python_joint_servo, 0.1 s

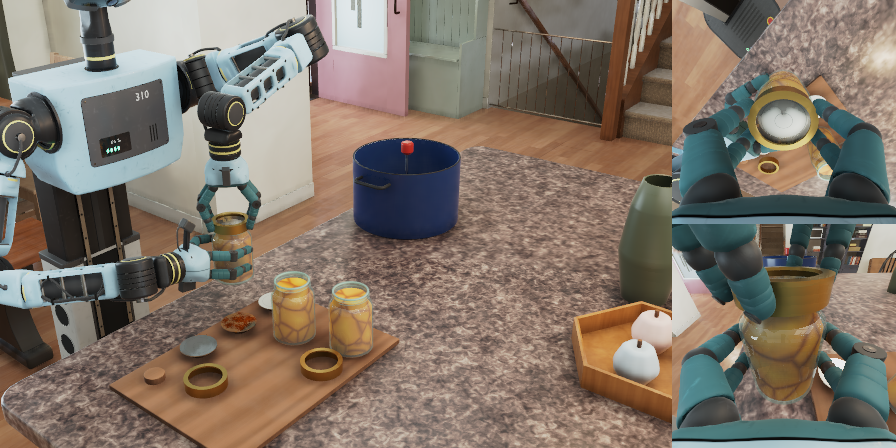R joints 3 29 -28 112 100 -57 17, 379 20 112, 3 99 -16, 100 -3 0, 71, tips 18 -44 131, 19 42 132, -19 43 132, -19 -44 131. L joints 114 23 -107 112 -72 75 130, 378 27 180, 0 0 -100, 68 73 0, 58, tips 19 36 130, 19 -38 131, -19 -38 131, -19 36 131. Torso joints 795. Base. Camera 1426 -877 808, -59 69 -42, 76 64 -2
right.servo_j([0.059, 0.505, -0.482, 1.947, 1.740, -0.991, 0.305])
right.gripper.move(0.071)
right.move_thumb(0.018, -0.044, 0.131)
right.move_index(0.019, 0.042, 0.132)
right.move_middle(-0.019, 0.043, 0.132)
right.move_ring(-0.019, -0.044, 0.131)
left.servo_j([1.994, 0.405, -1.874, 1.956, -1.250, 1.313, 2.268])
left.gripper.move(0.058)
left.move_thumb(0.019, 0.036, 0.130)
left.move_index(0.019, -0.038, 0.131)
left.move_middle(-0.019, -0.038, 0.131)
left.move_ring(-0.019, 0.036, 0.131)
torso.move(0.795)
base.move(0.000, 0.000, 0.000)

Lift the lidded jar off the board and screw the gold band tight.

right.servo_j([0.060, 0.506, -0.481, 1.948, 1.742, -0.992, 0.306])
right.gripper.move(0.056)
right.move_thumb(0.019, -0.020, 0.128)
right.move_index(0.019, 0.005, 0.123)
right.move_middle(-0.019, 0.004, 0.123)
right.move_ring(-0.019, -0.005, 0.123)
left.servo_j([1.939, 0.418, -1.819, 1.956, -1.287, 1.362, 1.682])
left.gripper.move(0.043)
left.move_thumb(0.019, 0.013, 0.125)
left.move_index(0.019, -0.001, 0.119)
left.move_middle(-0.019, -0.001, 0.120)
left.move_ring(-0.019, -0.001, 0.119)
